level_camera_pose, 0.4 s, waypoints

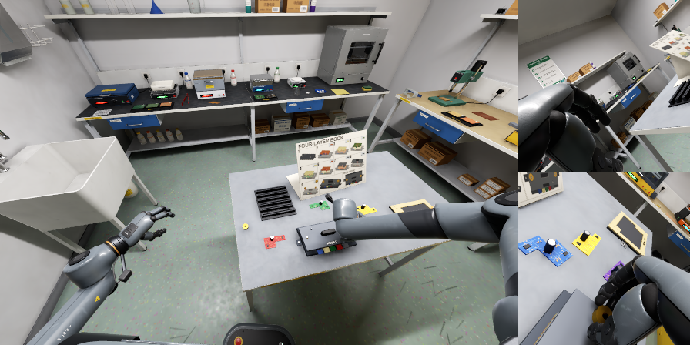R 389 696 369, 1 100 1, 97 -1 25, 25, tips 17 25 124, 25 65 125, 6 68 125, -14 43 57. L -342 579 322, 30 77 57, -35 64 -68, 46, tips 17 -15 123, 26 -78 125, 6 -78 125, -13 -40 67. Base. Head 3 45. Camera 751, 0 70 71, 100 0 0
R597674342501600501597499525025t500500500i500500500m500500500r500500500 L414645331530577557465564432046t500500500i500500500m500500500r500500500 B500500500 E500500

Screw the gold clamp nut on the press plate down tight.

R597674342500600501541500591031t499497500i501505500m500503500r500497509 L415645331530577557465564432046r500499500 E499500
